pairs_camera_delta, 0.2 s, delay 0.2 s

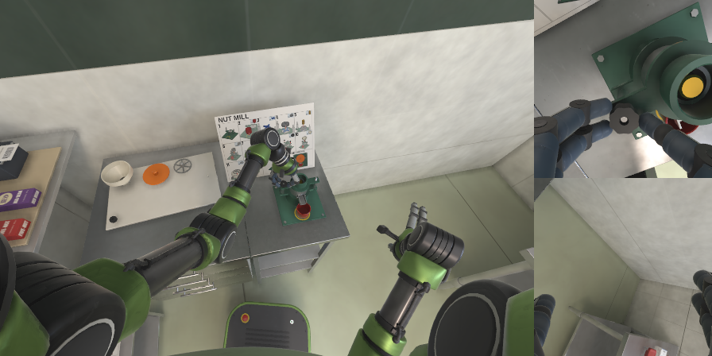R 414 151 702, 42 -21 88, 33 -87 -37, 126, tips 0 -75 146, 12 74 147, -12 74 147. L 65 21 922, 2 55 83, 95 26 -19, 24, tips 0 23 144, 12 -19 146, -12 -17 145. Base. Camera 918, 0 -55 -84

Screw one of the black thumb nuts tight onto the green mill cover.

R: position x=+0 y=+0 z=-1 thumb thumb_x=+0 thumb_y=+0 thumb_z=+0 index index_x=+0 index_y=+0 index_z=+0 middle middle_x=+0 middle_y=+0 middle_z=+0 | L: position x=+1 y=+0 z=-1 rotation rx=+0.7 ry=-32.0 rz=-50.3 grip=+1 thumb thumb_x=+0 thumb_y=+1 thumb_z=+1 index index_x=+0 index_y=-1 index_z=+1 middle middle_x=+0 middle_y=-1 middle_z=+1
